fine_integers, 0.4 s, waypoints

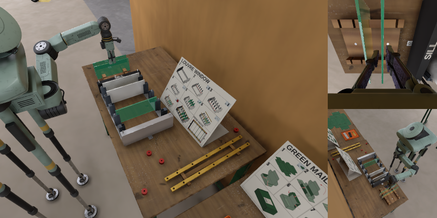R 624 348 129, 0 0 -100, -1 -100 0, 18. Base. Camera 390 -849 871, 32 61 -72, 88 -47 0
62400,34772,12880,-31391,116,27,1800,0,0,0

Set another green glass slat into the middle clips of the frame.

62088,34737,10783,-31482,143,-104,0,60,-33,-1
